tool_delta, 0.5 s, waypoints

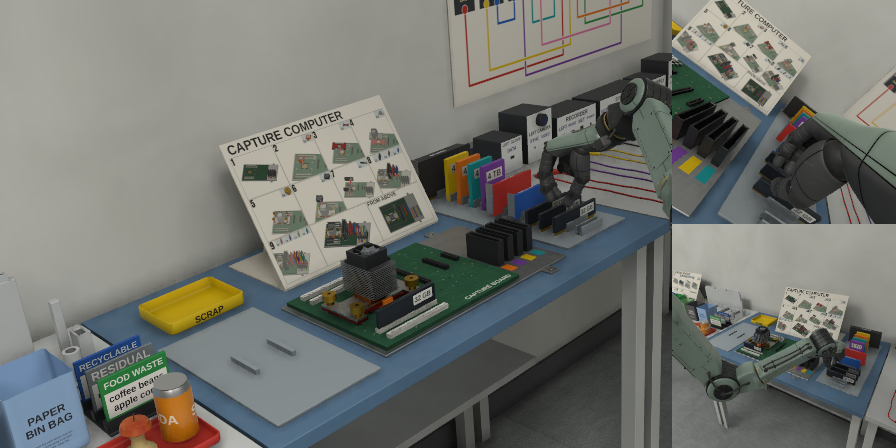R 371 604 1601, -14 98 15, -63 -20 75, 14, tips 19 40 148, 31 72 150, 8 73 150, -13 48 80. Base. Camera 1493, -4 36 93, 99 11 0

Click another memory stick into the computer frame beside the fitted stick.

R451500511500499501501t500500500i500500500m500500500r500500500 B500500500
